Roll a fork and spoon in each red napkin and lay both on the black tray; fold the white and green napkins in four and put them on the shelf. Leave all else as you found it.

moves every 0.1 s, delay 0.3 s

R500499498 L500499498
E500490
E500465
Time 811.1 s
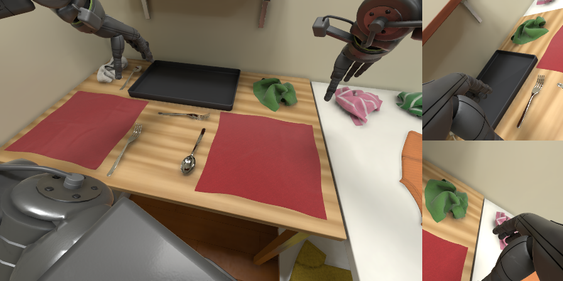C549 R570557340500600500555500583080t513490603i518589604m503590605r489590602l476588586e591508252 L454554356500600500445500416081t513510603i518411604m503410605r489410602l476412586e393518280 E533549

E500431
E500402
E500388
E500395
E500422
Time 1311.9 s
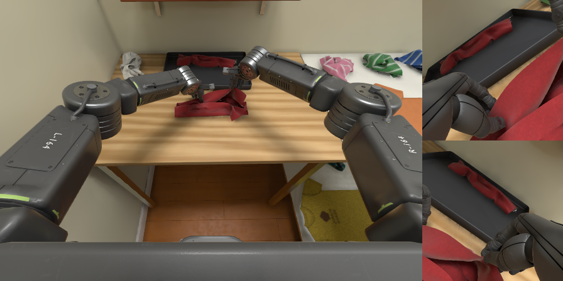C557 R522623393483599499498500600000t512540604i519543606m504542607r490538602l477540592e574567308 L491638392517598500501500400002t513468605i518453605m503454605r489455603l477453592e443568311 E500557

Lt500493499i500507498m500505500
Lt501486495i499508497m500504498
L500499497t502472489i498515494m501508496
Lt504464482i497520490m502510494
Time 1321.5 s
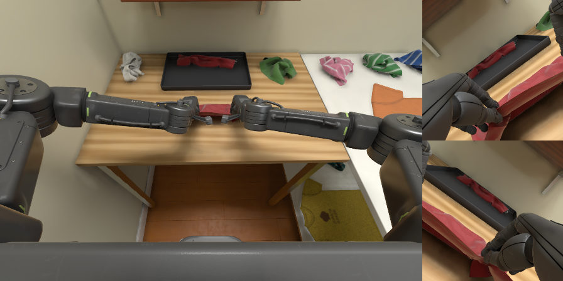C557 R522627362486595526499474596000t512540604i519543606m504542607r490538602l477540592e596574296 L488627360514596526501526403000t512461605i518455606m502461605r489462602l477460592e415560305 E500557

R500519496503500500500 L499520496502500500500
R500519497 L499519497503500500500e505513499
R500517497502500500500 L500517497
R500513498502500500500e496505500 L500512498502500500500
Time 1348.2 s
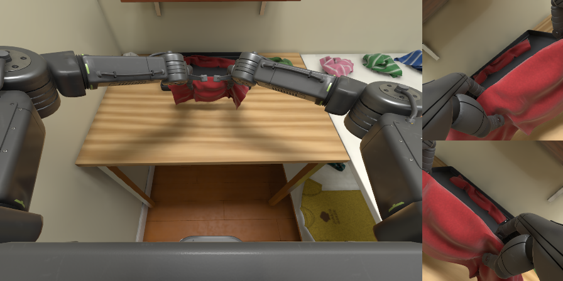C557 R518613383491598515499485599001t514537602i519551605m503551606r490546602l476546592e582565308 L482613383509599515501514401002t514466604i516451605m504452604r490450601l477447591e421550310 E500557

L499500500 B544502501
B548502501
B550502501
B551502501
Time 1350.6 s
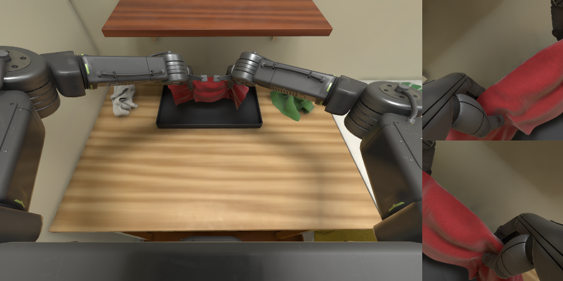C557 R518614383491599514499486599001t514537602i519551605m503551606r489546602l476546592e582564306 L482614383508599514501514401002t514467604i516451605m504452604r490450601l477447591e421550309 E500557

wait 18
R500501501 L500501502
R500504505 L500503505
R499507508500501500500 L500506509500500500500
R499509510 L499508510
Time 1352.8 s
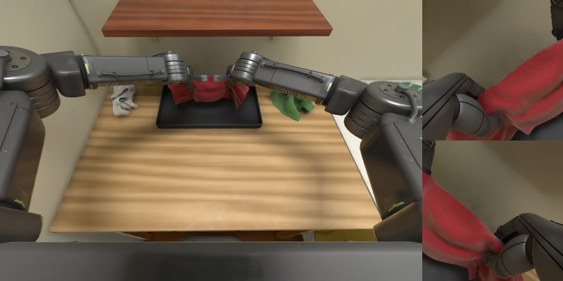C557 R518614383491599514499486599001t514537602i519551605m503551606r489546602l476546592e582564306 L482614382508599514501514401002t514467604i516451605m504452604r490450601l477446591e421550308 E500557

R499510509 L499510509
R499511507 L499511507
R500512503 L500511503500500499500
R501513500499501500500 L500513500
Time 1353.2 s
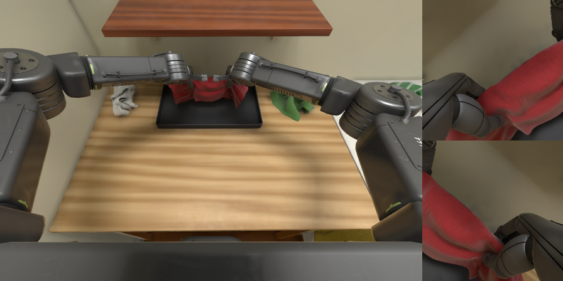C557 R518616386491599514499486599001t514537602i519551605m503551606r489546602l476546592e580566307 L482616385508599514501514401002t514467604i516451605m504452604r490450601l477446591e423551309 E500557

R500515498 L500514498499500500500
R500516497498500500500 L500515498499500500500
R500516497498500499500 L500515497498500500500
R500515496497500499500 L500515496498500500500
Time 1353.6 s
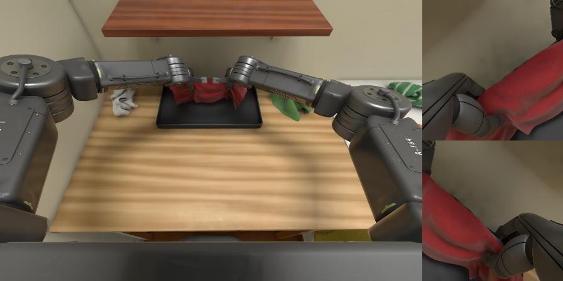C557 R518621388491599514500486599001t514537602i519551605m503551606r489546602l476546592e577568307 L482621387509599513501513401002t514467604i516451605m504452604r490450601l477446591e425555310 E500557

R500514494497500500500 L500514494497500500500
R500513492496500500500 L500513493496500500500e507504502
R500512490494500500500 L500512490494500499500
R500511488493500500500 L500510488493499499500
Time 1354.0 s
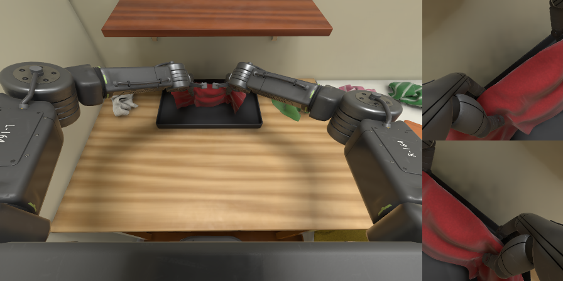C557 R518626387491599511500489599001t514537602i519551605m503551606r489546602l476546592e576570307 L482626387509599511500511401002t514467604i516451605m504452604r490450601l478447591e426558310 E500557

R500510487492500500500 L500509487493499500500
R500509486492500500500 L500509486493499500500
R500508487493500500500 L500508487493500500500
R500507487493500500500e498499501 L500507487493500500500
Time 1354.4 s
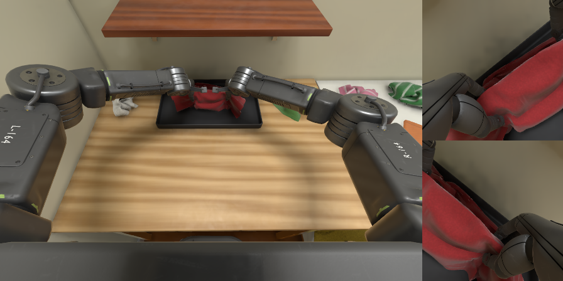C557 R517631384491600504500496600001t514537602i519551605m503551606r489546602l476546592e575572306 L482632383509600504500504400002t514467604i516451605m504452604r490450601l478447591e427559310 E500557

R500506487493500500500e498497502 L500506487493500500500
R500506486492500499500e498499501 L500505486493500500500
R500506486492500500500e498501500 L500505486493500500500
R500505486492500500500 L500505487492500500500
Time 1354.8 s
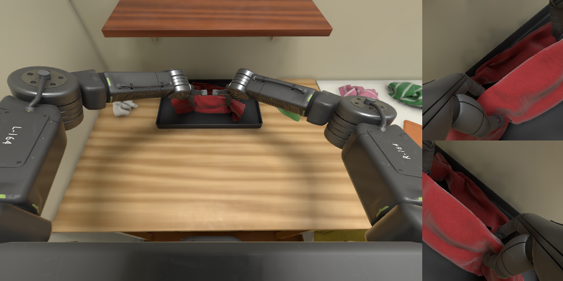C557 R517634380491600496500504600001t514537602i519551605m503551606r489546602l476546592e576573306 L482634380509600496500496400002t514467604i516451605m504452604r490450601l478447591e427559310 E500557

R500505487493500500500 L500505488492500499500
R500505488493500500500 L500505488493499499500
R500505489493500500500 L500504489493499500500
R500505490492500500500 L500504489493500500500
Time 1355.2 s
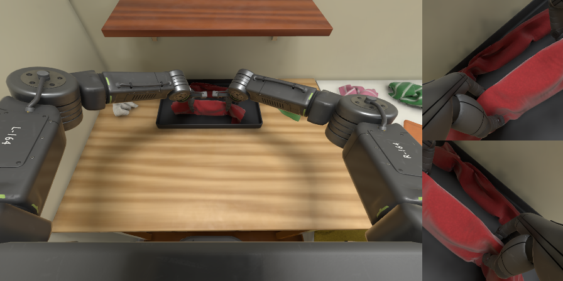C557 R517637375491599487500513599001t514537602i519551605m503551606r489546602l476546592e576572306 L482637375508599487500487401002t514467604i516451605m504452604r490450601l478447591e427560310 E500557

R500505490492500499500 L501504491492500500500
R500506491492500499500 L500505491492500500500
R500507492493500499500t502519490 L500504493493500500500
R500508493494500500500 L500504495495500500500
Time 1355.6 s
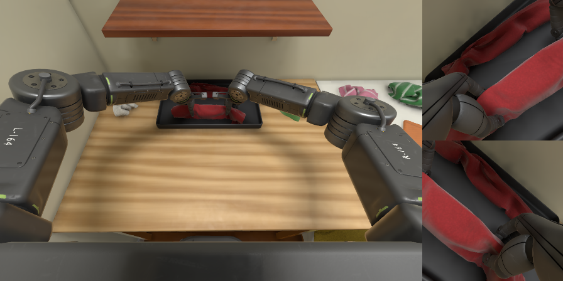C557 R517638371491597479499521598001t514537602i519551605m503551606r489546602l476546592e576573306 L482639371509597479500479402002t514467604i516451605m504452604r490450601l477447591e427561310 E500557

hold
R501507495497500500500t502520490 Ll500501500
hold
Ll500501500
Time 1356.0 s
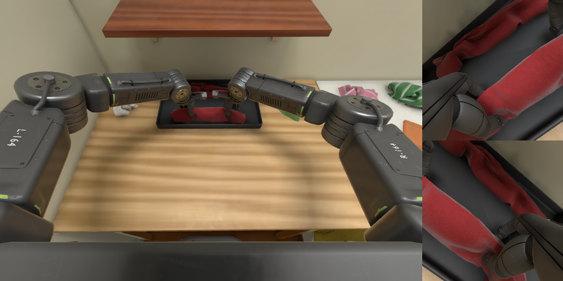C557 R517639370491595471500529596002t514536602i519550605m503551605r489546602l476546592e574573307 L482640369509595470500470404003t514467604i516451605m504452604r490450601l477446591e428562310 E500557

hold
hold
hold
hold
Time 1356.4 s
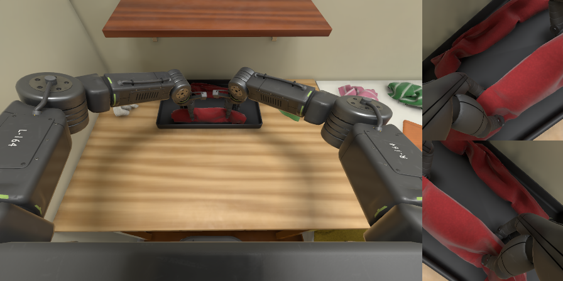C557 R518639369491595470500530595002t514535603i519549604m503550605r490545602l476546592e574573307 L482640369509595469500469405003t514467604i516451605m504452604r490450601l477446592e428562310 E500557

Rt502522489i498488496
hold
hold
R501506498r500499500
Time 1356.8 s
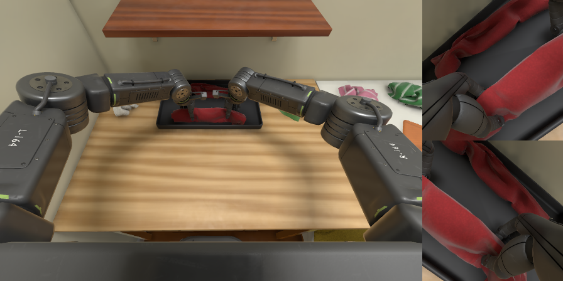C557 R518639369491595470500531595002t514534603i519548604m503549605r490545602l476546592e574573307 L482640369509595469500469405003t514467604i516451605m504452604r490450601l477445592e428562310 E500557

Ri499488496
hold
Rm500494497 L500500499500499500500
R501505499497500499500t502524488r500499500 L500500501497499500500
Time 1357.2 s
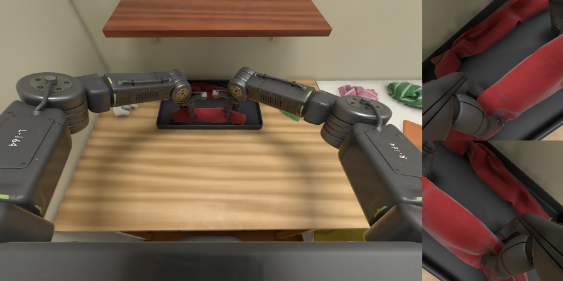C557 R517639369491595469499531595002t514533604i518548604m503549605r490545602l476546592e574573307 L482640369509595469500469405003t514467604i516451605m504452604r490450601l477445592e428562310 E500557

R502502501493500498500i499488495 L500499503493499501500
R502500504489500498500 L500498506490499501500
R501499506488500498500 L500497506489499501500
R501498506491500499500 L500497506492499500500
R501498504 L500497504
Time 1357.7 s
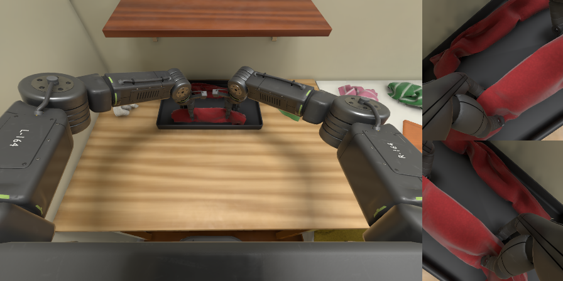C557 R517639370491593465500535594002t514533604i517547604m503548604r489544602l476546592e571573308 L482640369509593465500465406003t514467604i516452605m504452604r490450601l477445592e431563311 E500557

R501498502500500500500t502521491i500489496m501494498 L500498502500500500500t502478490i501512496
R501498501503500500500t500510496i500494498m501496499r500502500l500502500 L500498501503500500500t500488495i501507498m500502499r500501500l500503500
R500499502505500500500t499497500i501500500m501501500r500506500l500506500 L500499502505500500500t499502500i501500500m499498501r500499501l500501500
R500500502506500500500t499495501m500499500r500504500l500504500 L500499502506500500500t499503500i501499500m499499501r500501501l499503500
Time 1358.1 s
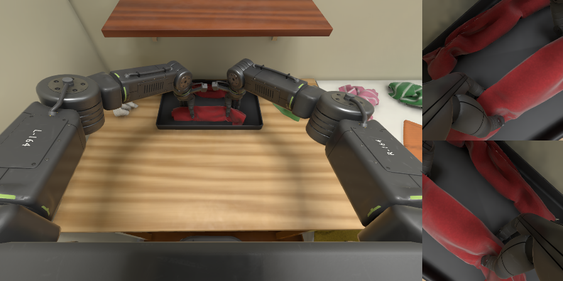C557 R518638371492589456500544590002t514534603i517548605m503549605r489544602l476546592e566572309 L482640370509590456501456410003t514467604i516452605m504452604r490450601l477445592e435564310 E500557

R500500502507500500500t498489501i500506500m500505500r500508500l500507500 L500499502507500500500t499509500i501494500m499493501r500495501l499497500e498496501
R501499502507500500500t499492501i500505500m500503500r500504500l500504500 L500499501507500500500t499506500i501495500m500496500r500498500l499499500
R501499502508500500500t499493500i500507500m500506500r500506500l500506500 L500499501508500500500t499507500i500495500m500494500r500495500l500495500
R500499501508500500500t500497500i500503500m500503500 L500499501508500500500t500503500i500497500l500497500
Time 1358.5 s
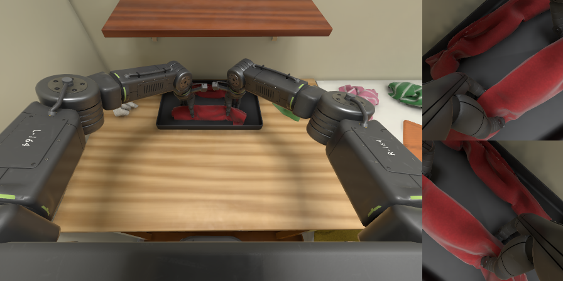C557 R518638372492591460500540592004t513532604i518548605m503550605r489549602l476550592e566572309 L482640372509591460501460408006t513469604i517451605m503451605r490450602l477447592e434564311 E500557

R500499501508500500500t500496500i500505500m500505500r500506500l501506500 L500499501508500500500t500505500i500495500m500494500r500494500l500494500
R500499501508500500500m500504500 L500499501509500500500t500503500m500496500l500497500
R500499502509500500500t500495500i500505500m500505500r500505500l500506500e505499500 L500499501509500500500t500505500i500495500m500495500r500494500l500495500
R500499502509500500500m500504500r500504500l500503500 L500499502509500500500i500496500m500496500l500497500
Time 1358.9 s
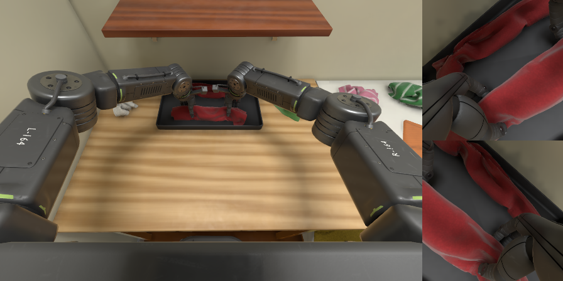C557 R518638374492595470500530595020t512523604i518556605m503555605r489556603l476557592e570573308 L482640373509595470500470405020t512477604i518445605m503445605r490445602l477442592e431562310 E500557

R500499502508500500500t500495500i500504500m500505500r500504500l500505500 L500499503508500500500t500505500i500495500m500495500r500495500l500495500
R500499502507500500500i500503500r500503500 L500499502507500500500t500503500
R499499503507500500500t500495500i500505500m500505500r500504500l500505500 L500498503506500500500t500505500i500496500m500495500r500496500l500495500
R500498505507500500500t500498500i500503500m500503500 L500497505506500500500t500502500m500497500l500497500
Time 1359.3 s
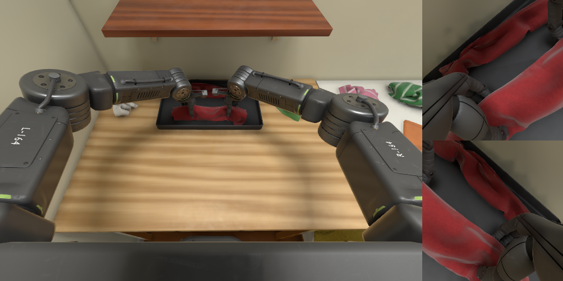C557 R518638375492597478500522598029t512519604i518560605m503560605r489561603l477562592e572572307 L482639374508597479500479402029t512481604i518440605m503440605r490439602l477438592e430561310 E500557

R500497506506500500500t501495500i500505500m500504500r500505500l500504500 L500496507506500500500t500505500i500495500m500496500r500495500l500495500
R500495507506500500500t501499500i500502500m500502500r500502500 L500494507506500500500t501501500i500498500m500498500r500498500e503497501
R500493506506500500500t500494500i500505500m500504500r500505500l500504500 L500493506506500500500t501506500i500495500m500496500r500495500l500496500
R500492505506500500500t500499500i500501500m500501500r500501500l500502500 L500491505506500500500t500501500i499500500m500499500r500499500
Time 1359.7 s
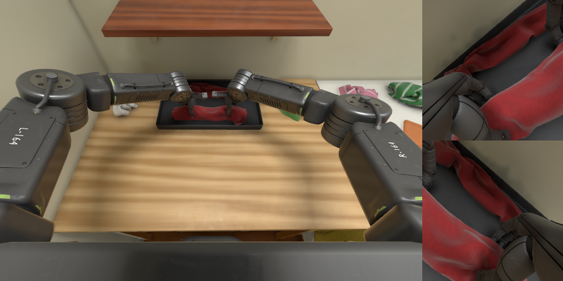C557 R518638377492599488500512599038t512514604i518565605m503566605r489566603l477568592e574572307 L482639377508599488500487401039t512486604i518435605m503434605r489434602l477432592e429561310 E500557

R501490502506500500500t500494500i500504500m500504500r500505500l500503500 L500489502506500500500t500505500i500496500m500496500r500496500
R501487499506500501500t500499500i500499500m500501500r500500499 L499485499507500500500t500501500i500501500m501500500r500501500l500499500
R502483496507500500500t500496500i500503500m500504500r500503500l500503500 L499481496507500500500t500504500i500497500m500497500r500497500l500499500
R503480493507500500500t500499500i500501500m500501500r500500499l500501500 L498478494507500500500t500501500i499500500m501500500r500500499
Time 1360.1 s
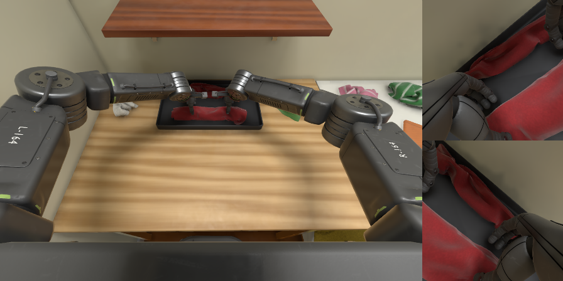C557 R518636380492600495500505600046t512510605i518569605m503569605r489569603l477572592e574572307 L482637379508600495500494400046t513490604i518431605m503431605r489430602l477428592e428559310 E500557

R504478492507500500500t500497500i500503500m500502500r500503500l500501500 L498476493506500500500t500503500i500497500m500497500r500497500l500499500
R503477492506500500500 L497475493506500500500m500498500l500499500e488485497
R503479493505500500500e512491498 L498477493506500500500l500499500
R503482494504500500500e509491499 L498481494505500500500
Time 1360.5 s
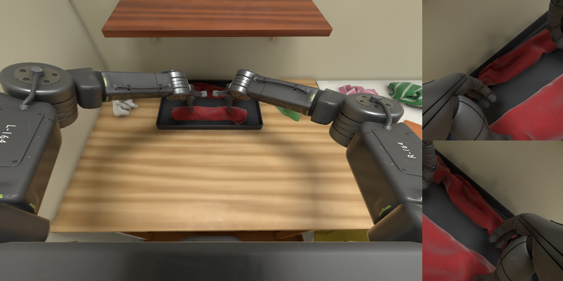C557 R518630379492600503500497600051t512507605i518571605m503572605r489571602l477574592e580570306 L482630379508600503500503400051t513493604i517429605m504429605r489429602l477426592e424556309 E500557

R502488495503500500500 L499487496
R501493497 L499492498
hold
hold
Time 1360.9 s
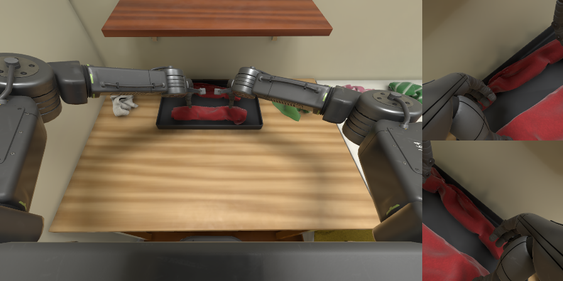C557 R519623377492599509500491600054t512506605i518573605m503572605r489573602l476575592e584567305 L481623377508599510500510400055t513494604i518427605m503427605r489427602l477425592e420551308 E500557

hold
B500495500
B500482500
B500467500
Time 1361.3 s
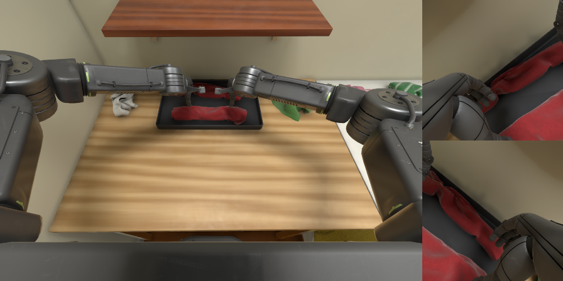C557 R520622377492599510500490600054t512506605i518573605m503572605r489573602l476575592e584567305 L481622377508599510500510400055t513494604i518427605m503427605r489427602l477425592e420551308 E500557

B500457500
B500458500
B500468500
hold
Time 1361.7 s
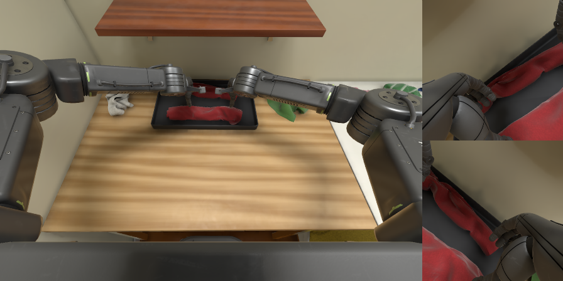C557 R521622377493599510500490600054t512506605i518573605m503572605r489573602l476575592e586567305 L482622377509599510500510400055t513494604i518427605m503427605r489427602l477425592e422551308 E500557

hold
hold
hold
hold
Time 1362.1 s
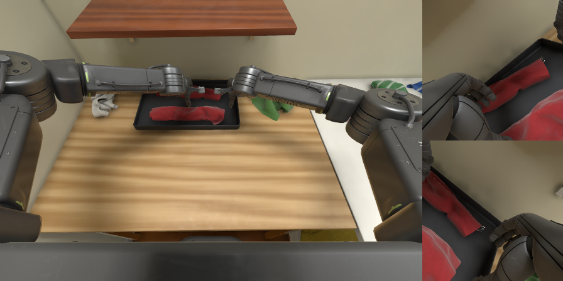C557 R518622377492599510500490600054t512506605i518573605m503572605r489573602l476575592e581567305 L479622377508599510501510400055t513494604i518427605m503427605r489427602l477425592e417551308 E500557

hold
hold
hold
hold
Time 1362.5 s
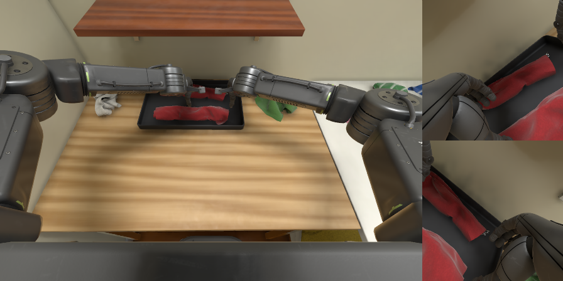C557 R520622377492599510500490600054t512506605i518573605m503572605r489573602l476575592e584567305 L481622377508599510500510400055t513494604i518427605m503427605r489427602l477425592e420551308 E500557

hold
hold
hold
L488499501499499500500
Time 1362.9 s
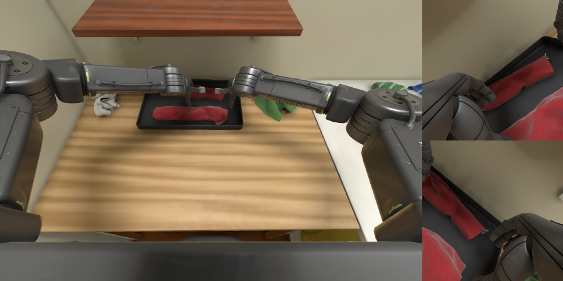C557 R520622377492599510500490600054t512506605i518573605m503572605r489573602l476575592e584567305 L481622377508599510500510400055t513494604i518427605m503427605r489427602l477425592e420551308 E500557

L474499503498498501500
L457498506496496501500
L448498507495496501500e479494491
L441498508495495501500e478493490
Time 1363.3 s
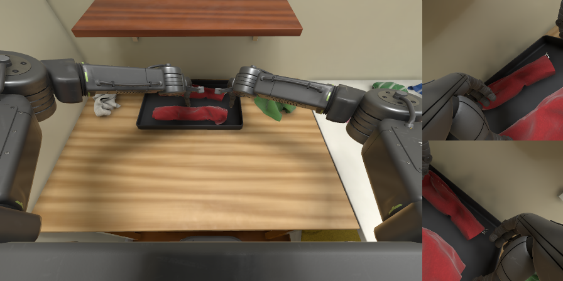C557 R519622377492599510500490600054t512506605i518573605m503572605r489573602l476575592e584567305 L479622377508599509501509400055t513494604i518427605m503427605r489427602l477425592e419551308 E500557

L439498508495495501500e477495488
L439499507496495501500e478498488
L441499506497495502500e480500488
L444500504498496502500e483500489
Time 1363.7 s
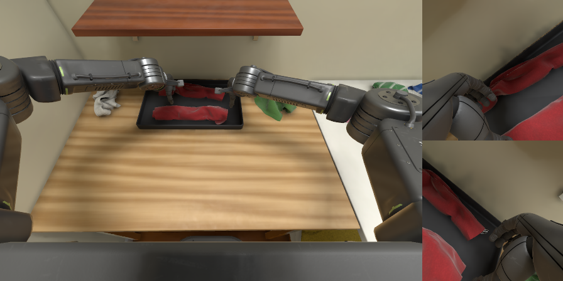C557 R520622377492599510500490600054t512506605i518573605m503572605r489573602l476575592e584567305 L458621380506600503507503400055t513494604i518427605m503427605r489427602l477425592e410549303 E500557

L447502503499497502500e485501490
L448504502500497502500e486502490
L448507501500497502500e488505491
L449509501500497503500e490508492
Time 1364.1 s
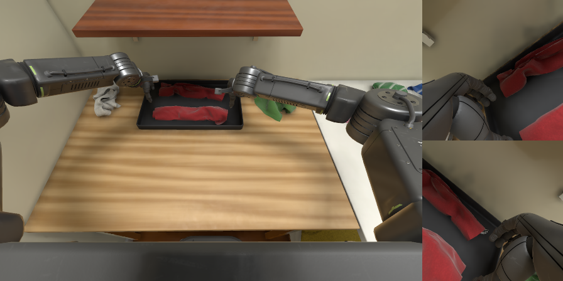C557 R520623377492599510500490600054t512506605i518573605m503572605r489573602l476575592e584567305 L438622383505600500512500401055t513494604i518427605m503427605r489427602l477425592e403549298 E500557

L451510501500497503500e493507494
L454510500
L459510500500498502500
L466509500500498502500
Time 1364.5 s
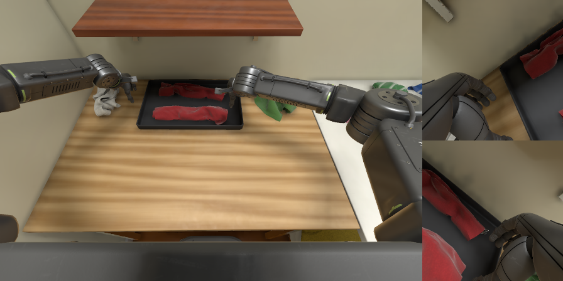C557 R520622377492599510500490600054t512506605i518573605m503572605r489573602l476575592e584567305 L420625383502600500515500401055t513494604i518427605m503427605r489427602l477425592e398550295 E500557

L474506500
L484503499500499501500
hold
hold
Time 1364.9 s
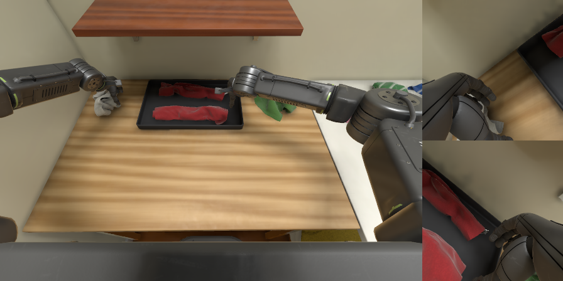C557 R520622377492599510500490600054t512506605i518573605m503572605r489573602l476575592e584567305 L408628384501600500517500401055t513494604i518427605m503427605r489427602l477425592e397552293 E500557

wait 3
L502499499
L503498499
hold
hold
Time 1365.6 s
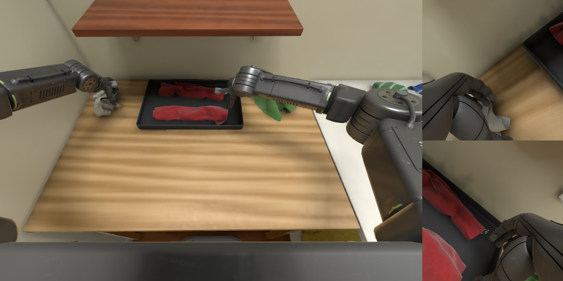C557 R520622377492599510500490600054t512506605i518573605m503572605r489573602l476575592e584567305 L405629384500600500517500402055t513494604i518427605m503427605r489427602l477425592e396553293 E500557

hold
L499502499500504500500t500498500i500501500r500501500l500501500
L497505501500508500500t500497500i500503500m500503500r500503500l500502500
L494508502500513500500t500495500m500501500l500503500
L492510503500517500500t501488500i500506500m500503500r500504500l500504500
